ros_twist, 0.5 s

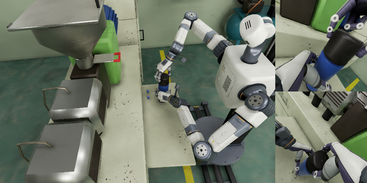R 452 -178 246, -1 1 -100, 90 44 -1, 64, tips 17 6 124, 23 86 125, 5 85 125, -10 43 56, -22 41 51. L 452 -174 122, -14 -87 -47, -99 16 0, 88, tips 15 6 124, 21 -96 127, 4 -99 125, -12 -98 122, -28 -97 106. Camera 595 689 1074, 4 -68 -74, -100 4 -8

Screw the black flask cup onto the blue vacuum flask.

right_twist: {linear: {x: 0.002, y: -0.008, z: 0.000}, angular: {x: 0.02, y: 0.01, z: -0.01}}
right_gripper: {position: 0.049}
right_thumb: {thumb_x: -0.004, thumb_y: 0.000, thumb_z: 0.000}
right_index: {index_x: 0.000, index_y: 0.000, index_z: 0.000}
right_middle: {middle_x: 0.000, middle_y: 0.000, middle_z: 0.000}
right_ring: {ring_x: 0.000, ring_y: 0.000, ring_z: 0.000}
right_little: {little_x: 0.000, little_y: 0.000, little_z: 0.000}
left_twist: {linear: {x: -0.002, y: -0.018, z: 0.001}, angular: {x: 0.00, y: 0.02, z: 0.00}}
left_gripper: {position: 0.087}
left_thumb: {thumb_x: 0.000, thumb_y: 0.000, thumb_z: 0.000}
left_index: {index_x: -0.001, index_y: -0.002, index_z: -0.002}
left_middle: {middle_x: 0.000, middle_y: 0.000, middle_z: 0.000}
left_ring: {ring_x: 0.000, ring_y: 0.000, ring_z: 0.000}
left_little: {little_x: 0.000, little_y: 0.000, little_z: 0.000}
